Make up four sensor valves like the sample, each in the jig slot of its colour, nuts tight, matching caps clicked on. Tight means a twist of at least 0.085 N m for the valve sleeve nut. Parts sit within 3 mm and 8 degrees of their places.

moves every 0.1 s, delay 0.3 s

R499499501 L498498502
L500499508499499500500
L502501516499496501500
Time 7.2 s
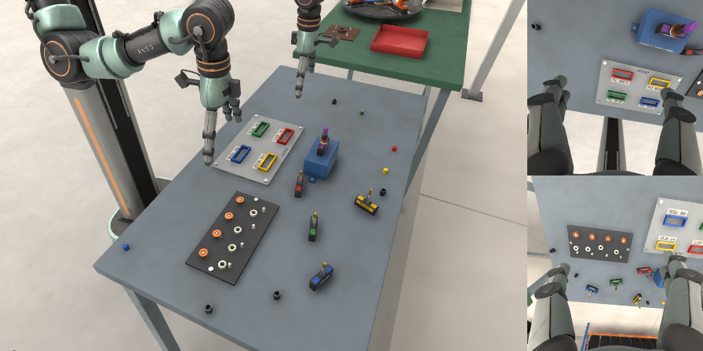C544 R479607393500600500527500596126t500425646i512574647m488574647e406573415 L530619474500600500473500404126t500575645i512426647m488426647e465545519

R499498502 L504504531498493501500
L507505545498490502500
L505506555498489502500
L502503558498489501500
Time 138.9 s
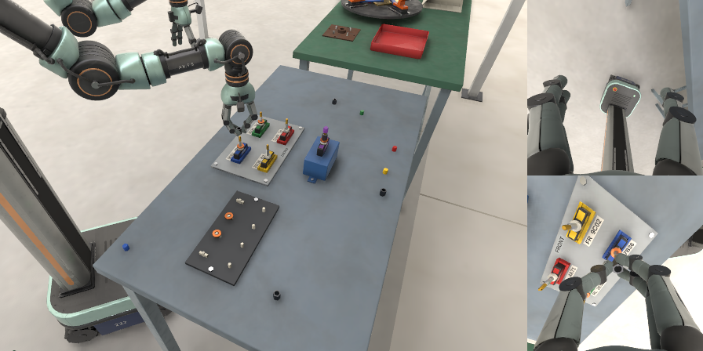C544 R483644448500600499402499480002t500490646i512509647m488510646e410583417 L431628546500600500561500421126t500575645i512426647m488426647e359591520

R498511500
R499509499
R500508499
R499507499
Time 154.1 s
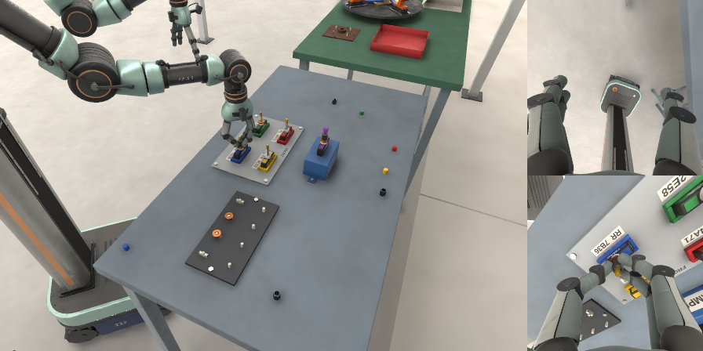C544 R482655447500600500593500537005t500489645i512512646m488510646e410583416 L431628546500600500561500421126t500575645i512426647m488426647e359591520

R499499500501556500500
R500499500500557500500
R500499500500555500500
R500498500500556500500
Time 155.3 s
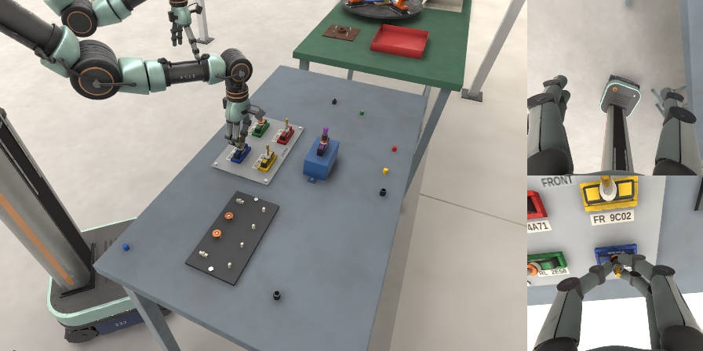C544 R483655448500600500443500418005t500489645i512512646m488510646e411582417 L431628546500600500561500421126t500575645i512426647m488426647e359591520

R498499500500477500500t500498500i500502500m500502500
R498499500500455500500t500497500i500503500m500503500
R498499500500446499500
R498499500500444499500i500501500
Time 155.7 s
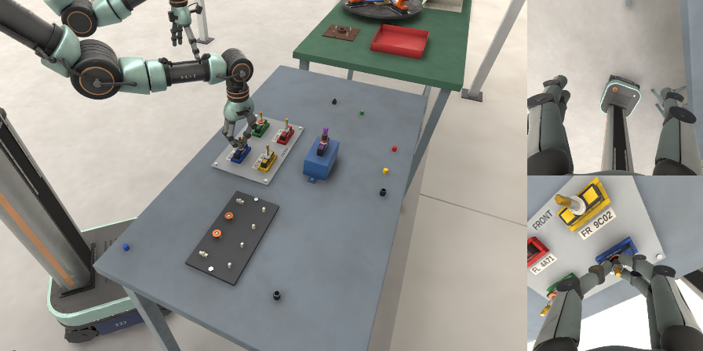C544 R483655448500600500426499432008t500487646i512514646m488511646e411582417 L431628546500600500561500421126t500575645i512426647m488426647e359591520

R498499500500444500500i500499500
R498499499500444500500
R498499499500444500500t500499500
R497499499500445500500i500501500m500501500
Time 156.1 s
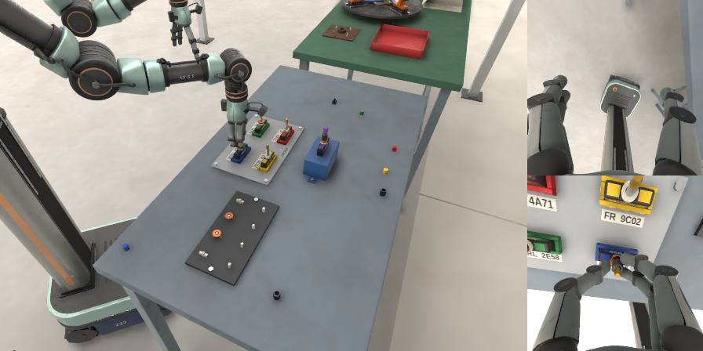C544 R483655448501600500500500400012t500485646i512515646m488514646e410582417 L431628546500600500561500421126t500575645i512426647m488426647e359591520

R498498499500443500500t500498500m500502500
R498499498500443500500
R499499498500444500500
R499499498500443500500
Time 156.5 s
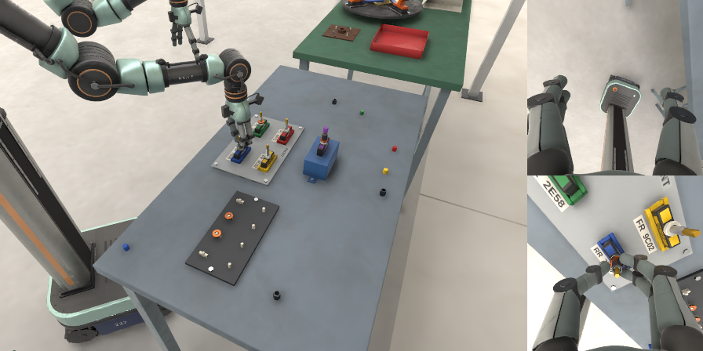C544 R482655448500600500575500434014t500484646i512515646m488514646e410583416 L431628546500600500561500421126t500575645i512426647m488426647e359591520

R499499498500443500500
R499499498500444500500
R499499498500443500500
R500498499500443500500
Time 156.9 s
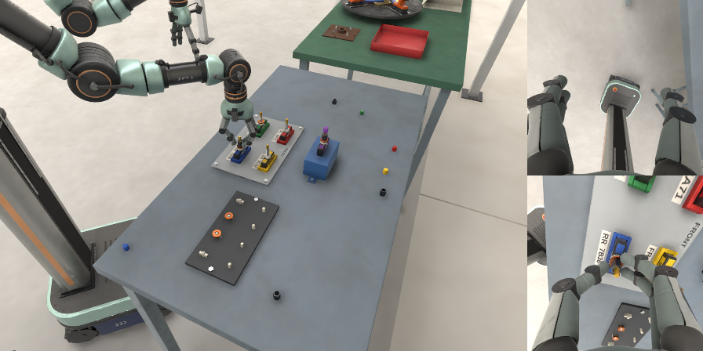C544 R482655447500600501599500511015t500483646i512515646m488516646e410583416 L431628546500600500561500421126t500575645i512426647m488426647e359591520

R500498499500445500500
R500499499500444500500
R500499499500445500500
R500499499500443500500
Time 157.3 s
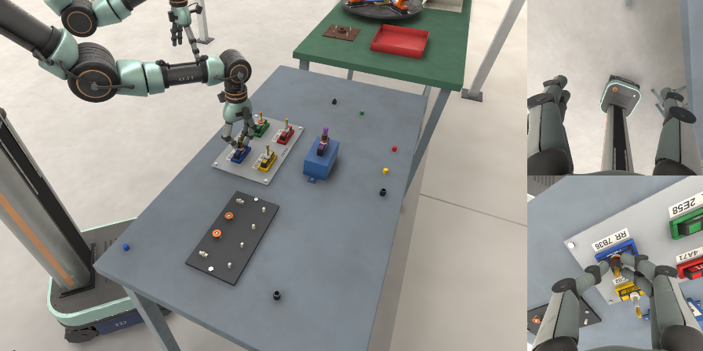C544 R482655447500600501557500582016t500483646i512515646m488516646e410583416 L431628546500600500561500421126t500575645i512426647m488426647e359591520

R500499499500444500500
R500499500500443500500
R500499500500444500500
R499499500500444500500
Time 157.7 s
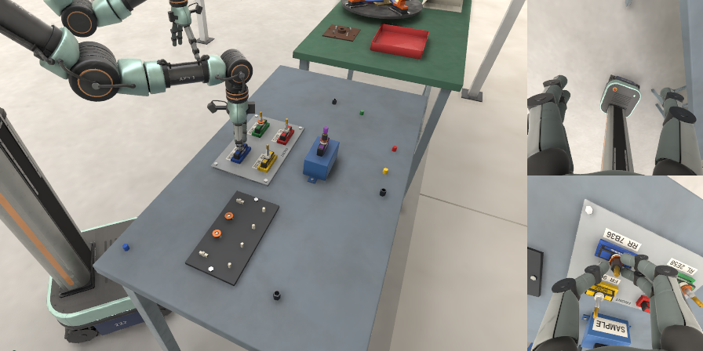C544 R483655447499600500476500597016t500483646i512515646m488516646e411582416 L431628546500600500561500421126t500575645i512426647m488426647e359591520

R499499500500443500500
R499499501500443500500t500504500i500497500m500497500
R500498501500443500500t500505500i500496500m500496500
R499498501500448500500t500505500m500496500
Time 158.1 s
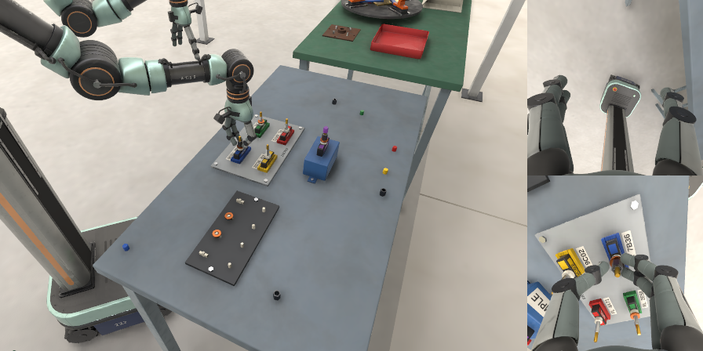C544 R483655447499600500412499547016t500483646i512515646m488516646e411582416 L431628546500600500561500421126t500575645i512426647m488426647e359591520

R499499500500467500500t500505500i500496500m500496500
Rt500505500i500496500m500496500
Rt500500499i500501500m500495500
Rt500500499i500501500m500495500
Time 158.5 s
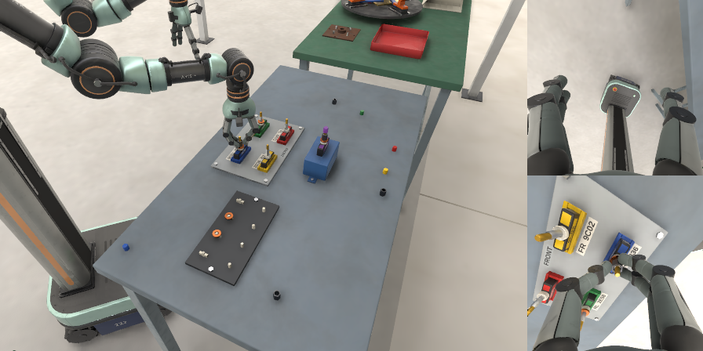C544 R483655448499600499402499479007t500488646i512512646m488512646e412582417 L431628546500600500561500421126t500575645i512426647m488426647e359591520

R499499499500504500500m500494500
R499499499500523499500t500503499i500499500m500498499
R499500498501544499500t500507497i500495498m500496497
R498500498501554500500t500511496i500493497m500493496
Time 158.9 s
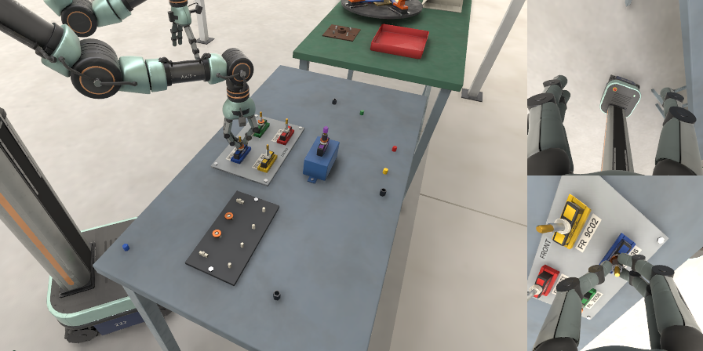C544 R483655448499600499402499480006t500487646i512512647m488509647e412582417 L431628546500600500561500421126t500575645i512426647m488426647e359591520

R498499498500555500500t500511495i500492497m500492496
R498499498500557500500t500510496
R498499498500556500500
R498499498500557500500
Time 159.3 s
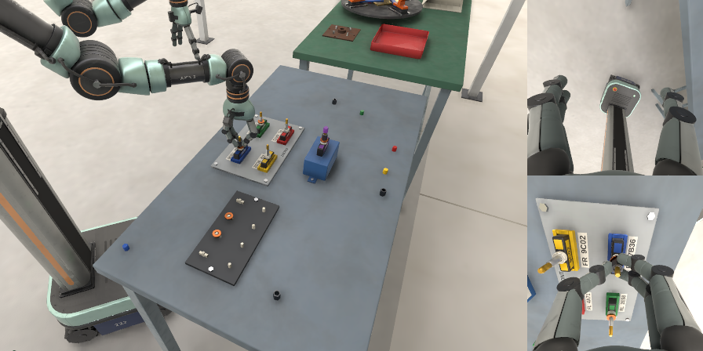C544 R483655447500600500414500551002t500490645i512511646m488508646e411582416 L431628546500600500561500421126t500575645i512426647m488426647e359591520

R498499499500556500500
R498499499501556500500
R498499500501556500500
R498499500500557500500
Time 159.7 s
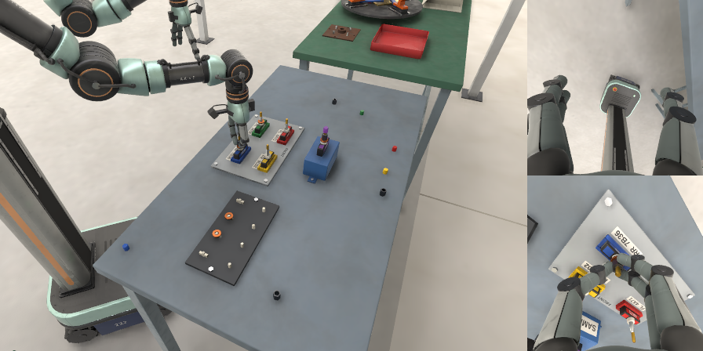C544 R483655447500600500482500598002t500490645i512511646m488508646e411583416 L431628546500600500561500421126t500575645i512426647m488426647e359591520

R498498501500556500500
R498498501500556500500
R498499500500556500500
R498499500500556500500
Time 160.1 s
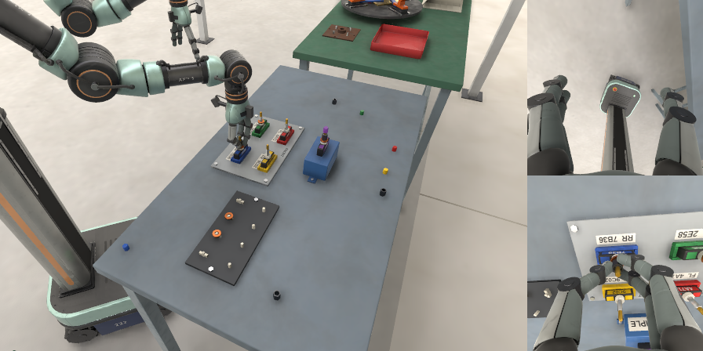C544 R482655447500600501561500579002t500490645i512511646m488508646e410583416 L431628546500600500561500421126t500575645i512426647m488426647e359591520

R498499501500556500500
R499499501500556500500
R499499500500557499500
R500499500500557499500
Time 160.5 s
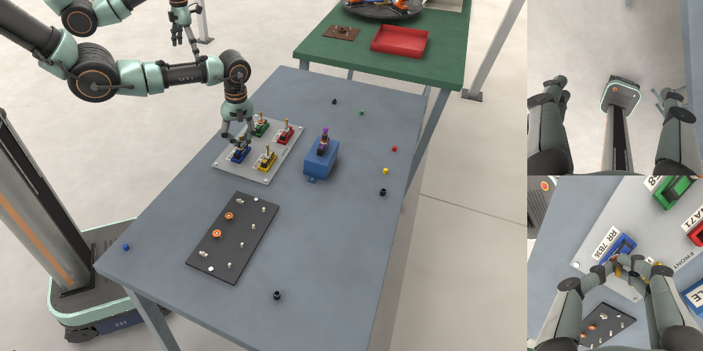C544 R482655447500600500598500517002t500490645i512511646m488508646e410583416 L431628546500600500561500421126t500575645i512426647m488426647e359591520

R500499501500556500500
R500498500500557500500
R500498500500557500500
R500499500500555500500
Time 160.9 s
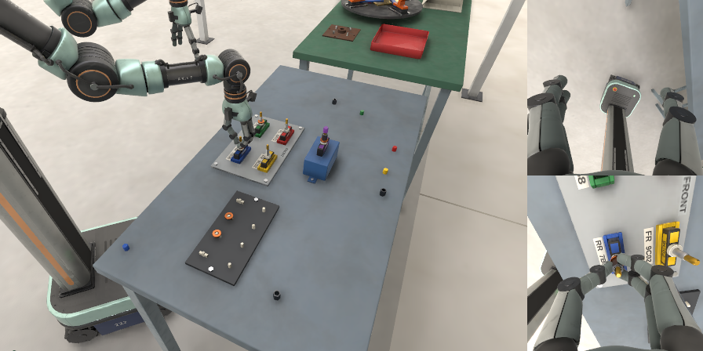C544 R482655448501600500578499438002t500490645i512511646m488508646e409583416 L431628546500600500561500421126t500575645i512426647m488426647e359591520

R500499500500556499500
R500499499500557499500
R500499499501557500500i500492497m500494498
R500499498501557500500
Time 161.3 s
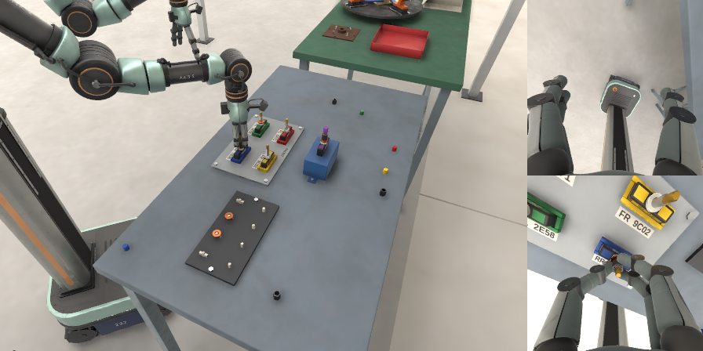C544 R483655448500600499494499400002t500490645i512511646m488508646e410582417 L431628546500600500561500421126t500575645i512426647m488426647e359591520

R500499498500553500500t500507497i500494497m500495498
R499499499500532500500t500502499i500498499m500498499
R499499499500506500500t500499500i500501500m500501500
R499499499500477500500t500498500i500502500m500502500
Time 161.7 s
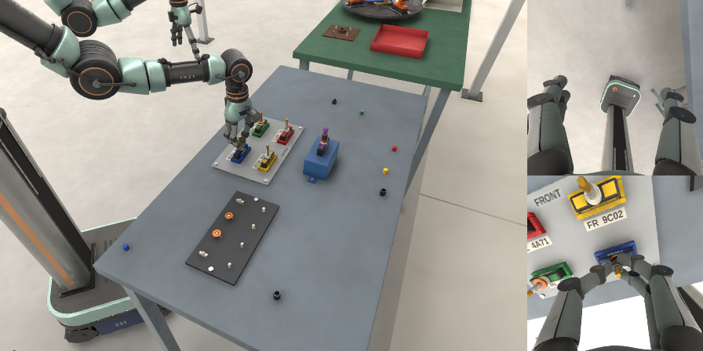C544 R483655448500600500422500437002t500490645i512511646m488508646e411582417 L431628546500600500561500421126t500575645i512426647m488426647e359591520

R498498500500454500500t500497500i500504500m500503500
R498499500500444500500t500497500i500504500m500504500
R498499500500441500500t500497500i500503500m500504500
R498499499500443499500
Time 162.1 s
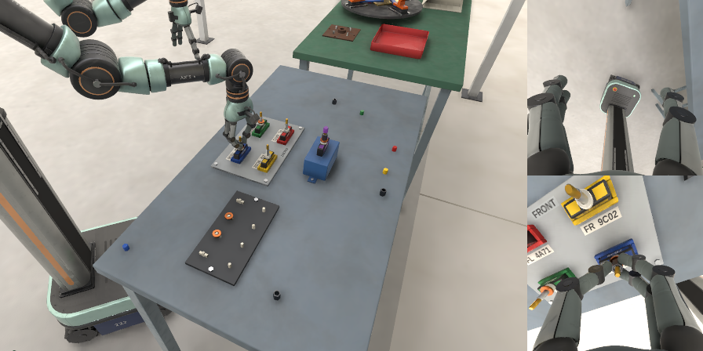C544 R483655448500600500441500419007t500487645i512513646m488509646e411582417 L431628546500600500561500421126t500575645i512426647m488426647e359591520

R497499499500442499500t500499500i500499500
R497499499500441500500
R498498499500442500500i500499500m500502500
R499498499500443500500t500499500
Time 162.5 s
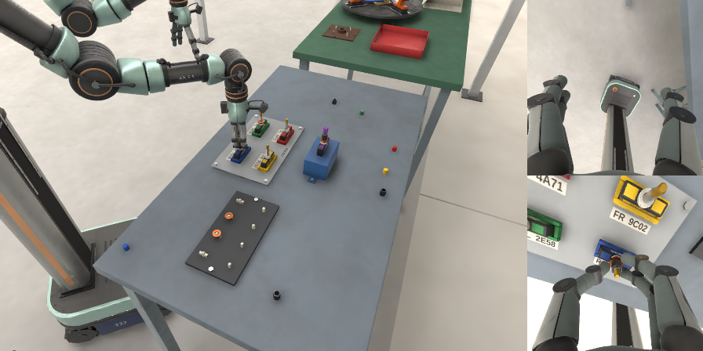C544 R483655448501600500513500401013t500484645i512516646m488513646e410582416 L431628546500600500561500421126t500575645i512426647m488426647e359591520

R498499498500442500500i500501500m500502500
R499499498500442500500
R499499498500441500500
R499499498500442500500
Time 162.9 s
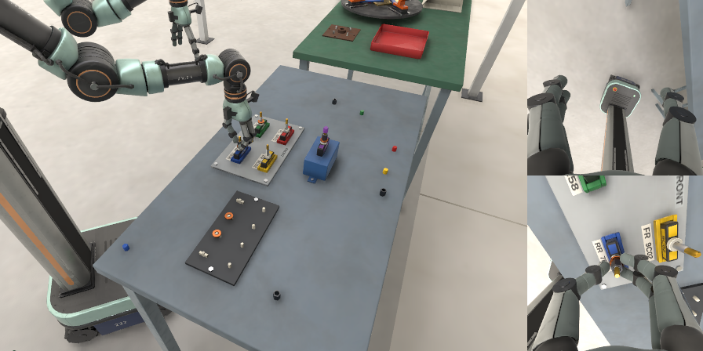C544 R482655448501600500584500446014t500484645i512515646m488515646e409583416 L431628546500600500561500421126t500575645i512426647m488426647e359591520

R499499498500443500500
R499499499500442500500
R500499499500441500500
R500499499500443500500
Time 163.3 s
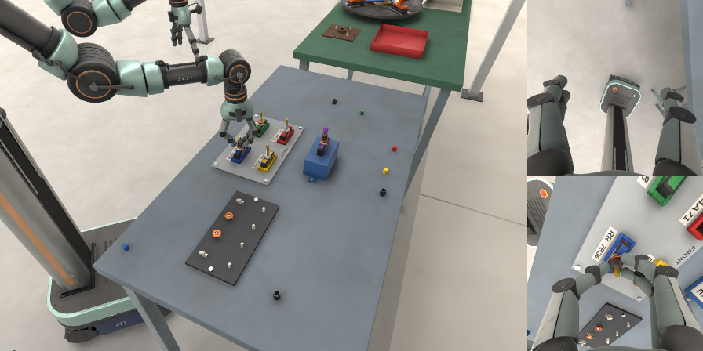C544 R482655447500600501592500539015t500483645i512516646m488516646e410583416 L431628546500600500561500421126t500575645i512426647m488426647e359591520

R500499499500442499500
R500499499500442499500
R500499499500442500500
R500498500500442500500
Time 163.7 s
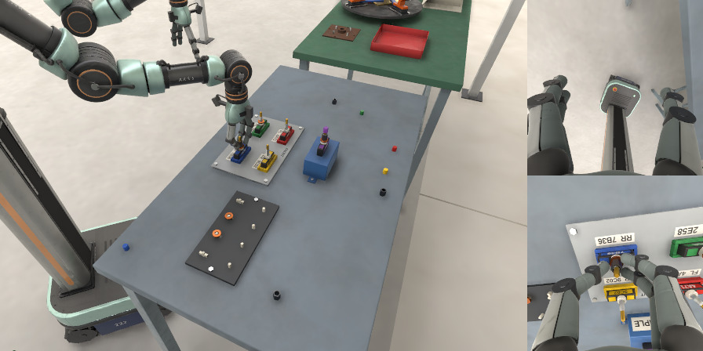C544 R483655447500600501529499596015t500483645i512516646m488516646e410583415 L431628546500600500561500421126t500575645i512426647m488426647e359591520

R500499500500443500500t500504500i500497500m500497500
R500499500499442500500t500505500i500496500m500496500
R500499500499446500500m500496500
R499499500500466500500t500505500i500496500m500496500
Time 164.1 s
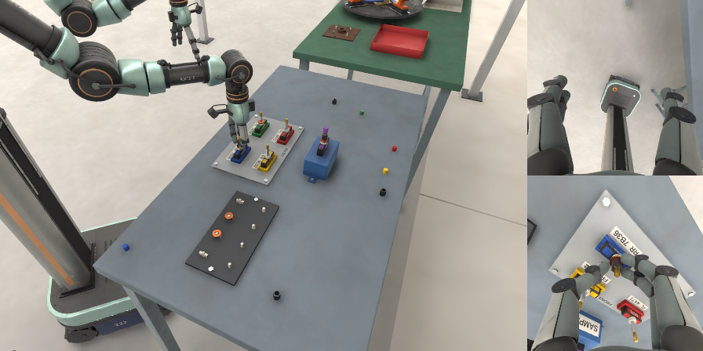C544 R483655447499600501445499583014t500484645i512515646m488515646e411582416 L431628546500600500561500421126t500575645i512426647m488426647e359591520

R499499500501489500500t500505500i500496500m500496500
Rt500499500i500496500m500501500
Rt500499500i500495500m500501500
R499499499500504500500i500494500
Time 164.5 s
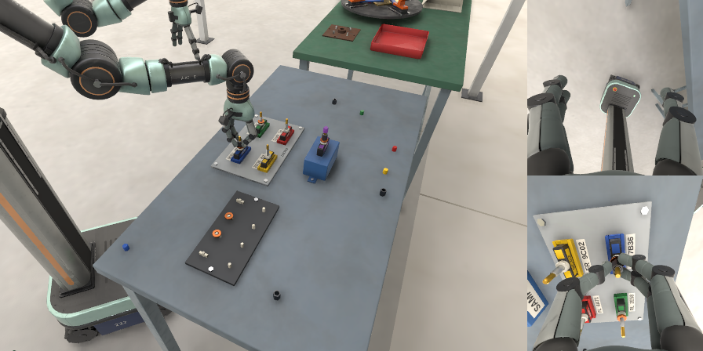C544 R483655447499600500411499546006t500488646i512512646m488511647e412582416 L431628546500600500561500421126t500575645i512426647m488426647e359591520

R498499499500524500500i500494500
R498499499500545499500t500505498i500497498m500497499
R498499499500547500500t500511495i500494496m500493497
R498499499500540500500t500517492i500491494m500488495
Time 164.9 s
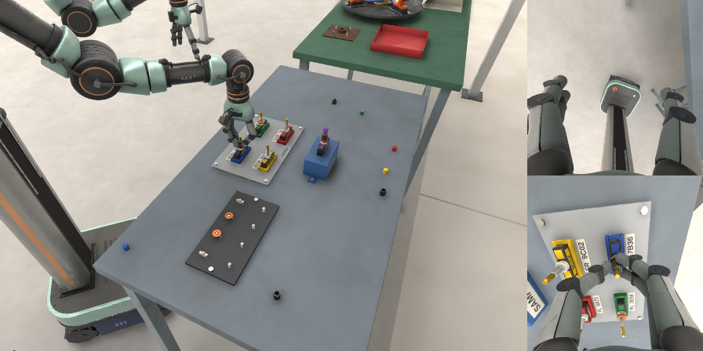C544 R483655447499600500414499551006t500487646i512508647m488512647e412582416 L431628546500600500561500421126t500575645i512426647m488426647e359591520

R499499499500536500500t500515493i500492496m500488495
R498499499500534500500t500510495i500495498m500489495
R498499499500534500500i500496499m500489496
R498499499500535500500
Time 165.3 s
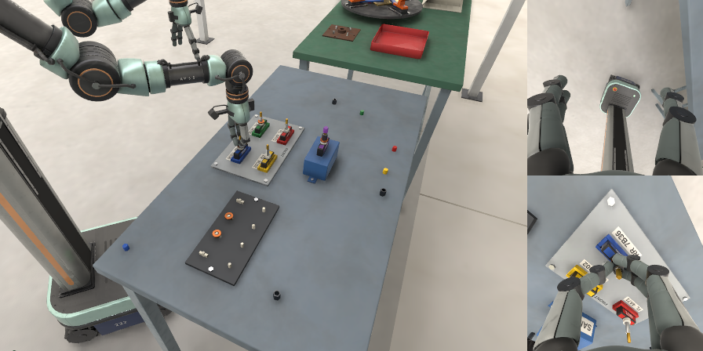C544 R483655447500600500469499595001t500490645i512505645m488512646e411583416 L431628546500600500561500421126t500575645i512426647m488426647e359591520

R498499500500534500500
R498499500500535500500
R499499499500534500500
R499499499500534500500
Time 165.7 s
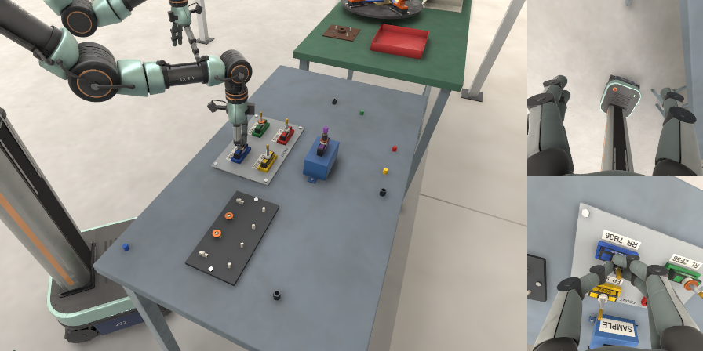C544 R482655447500600501520500598001t500490645i512505645m488512646e410583416 L431628546500600500561500421126t500575645i512426647m488426647e359591520

R499499500500535500500
R498499500500535500500
R498499500500534500500i500497499m500488495
R499499500500534500500
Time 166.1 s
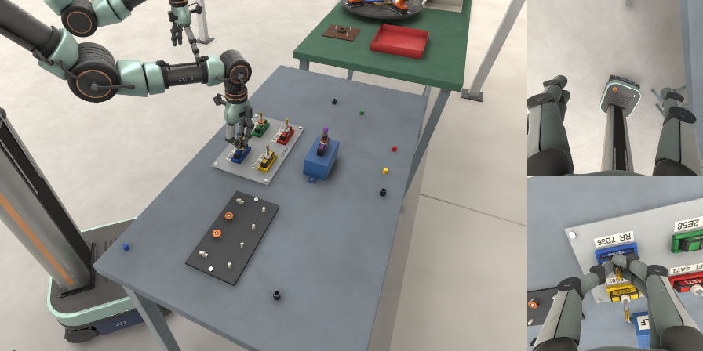C544 R482655447500600501566500575001t500490645i512505645m488512646e410583416 L431628546500600500561500421126t500575645i512426647m488426647e359591520

R499499500500535499500
R499499500500535499500
R499499500500534500500
R499499500500534500500
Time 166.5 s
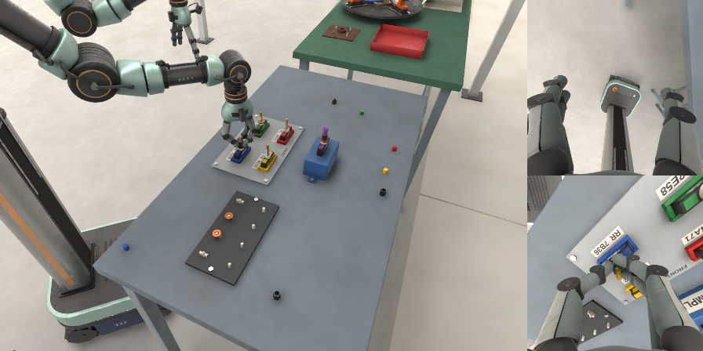C544 R482655447500600500595499532001t500490645i512505645m488512646e410583416 L431628546500600500561500421126t500575645i512426647m488426647e359591520

R499499500500534500500
R499499500501534500500
R499499499501535500500
R499499499500534500500
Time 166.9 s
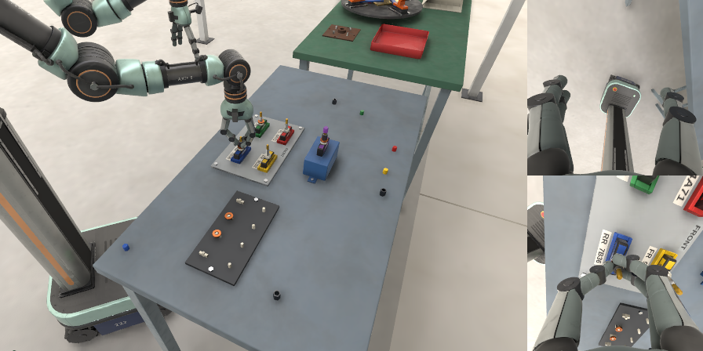C544 R482655448501600500599499488001t500490645i512505645m488512646e410583416 L431628546500600500561500421126t500575645i512426647m488426647e359591520

R499499499500534500500t500510496i500499500m500487495
R499499500500535500500t500512495i500498499m500485493
R499499500500535500500t500514494i500498499m500483493
R499499499500532500500t500512495i500500499m500484493
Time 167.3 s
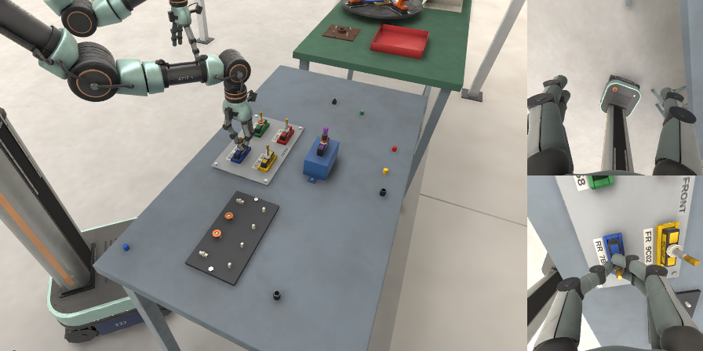C544 R482655448501600500580500440001t500490645i512503645m488513647e410583416 L431628546500600500561500421126t500575645i512426647m488426647e359591520

R499499499500525500500t500510496i500503502m500485494
R499500499500516500500t500511495i500503502m500483493
R500500499500512500500t500509496i500498499m500490497
R499500499500512500500t500511495i500497498m500489496
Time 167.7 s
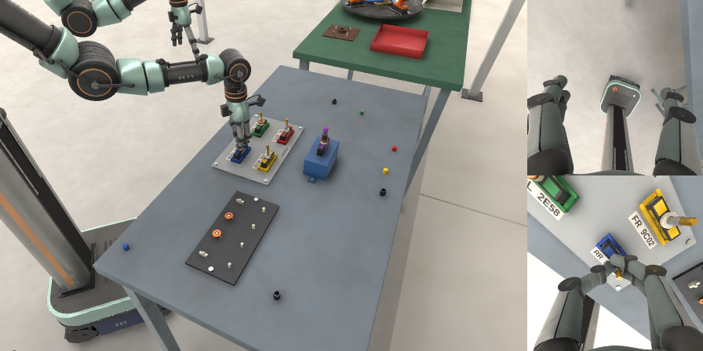C544 R482655448500600500539499408000t500491645i512502644m488512646e410583417 L431628546500600500561500421126t500575645i512426647m488426647e359591520

R499500499500512499500t500513494i500496498m500487495
R499500499500511499500t500514492i500496497m500486494
R499500499501511500500t500514493
R499500499501511500500t500515493i500496498m500485494
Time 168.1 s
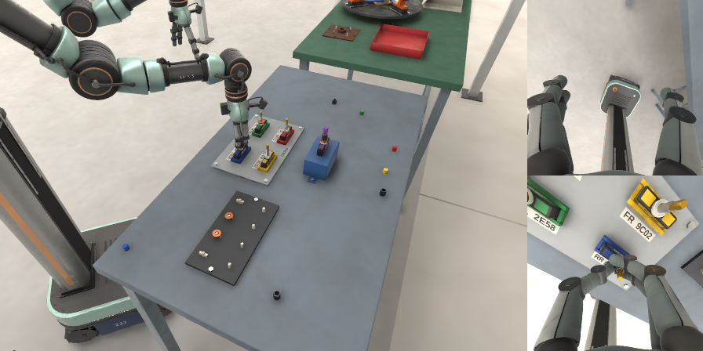C544 R483655448501600499522499402000t500492645i512500643m488513647e410583417 L431628546500600500561500421126t500575645i512426647m488426647e359591520

R499500499500511500500t500514493
R499499499500497500500
hold
hold
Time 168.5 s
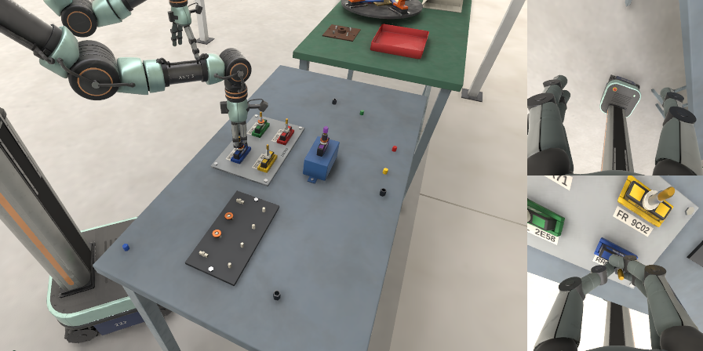C544 R483655448501600500507500400000t500492644i512500643m488513646e410582417 L431628546500600500561500421126t500575645i512426647m488426647e359591520

hold
hold
R500499499500507500500t500510496i500498500m500488496
R500500499500514500500t500509496i500499500
R499500499500516499500i500498499
